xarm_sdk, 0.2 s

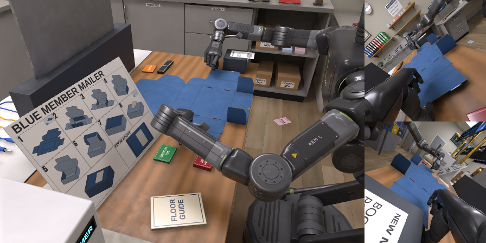R 541 -295 21, 0 27 -96, 0 96 27, 33, tips 16 13 108, 16 78 107, 6 43 74, -10 40 66, -22 39 60. L 523 213 20, 0 -26 -97, -1 97 -26, 33, tips 17 -13 108, 16 -78 107, 6 -43 74, -10 -40 66, -22 -39 60. Base. Camera 299 948 637, 25 -77 -59, -95 -31 0
right.set_servo_cartesian([541.4, -294.9, 20.5, 164.6, 0.0, -179.8])
right.set_gripper_position(294)
right.move_thumb(16.4, 12.6, 108.3)
right.move_index(16.1, 78.5, 107.3)
right.move_middle(6.2, 43.3, 74.2)
right.move_ring(-9.9, 40.2, 65.9)
right.move_little(-21.6, 39.1, 59.8)
left.set_servo_cartesian([523.3, 213.2, 19.7, -165.0, -0.1, -179.4])
left.set_gripper_position(294)
left.move_thumb(16.8, -12.7, 108.4)
left.move_index(16.0, -78.5, 107.3)
left.move_middle(6.2, -43.3, 74.2)
left.move_ring(-9.8, -40.2, 66.0)
left.move_little(-21.6, -39.1, 59.6)
base.move(0.0, 0.0, 0.0)

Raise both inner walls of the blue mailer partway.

right.set_servo_cartesian([541.3, -282.0, 45.7, 161.4, 0.0, -179.8])
right.set_gripper_position(259)
right.move_thumb(16.3, 16.9, 106.3)
right.move_middle(6.0, 43.4, 73.8)
right.move_ring(-10.0, 40.2, 65.9)
right.move_little(-21.5, 39.3, 59.9)
left.set_servo_cartesian([522.7, 200.0, 45.0, -161.4, -0.1, -179.9])
left.set_gripper_position(260)
left.move_thumb(15.9, -15.9, 107.2)
left.move_middle(6.0, -43.4, 73.8)
left.move_ring(-9.9, -40.2, 66.1)
left.move_little(-21.4, -39.2, 59.7)
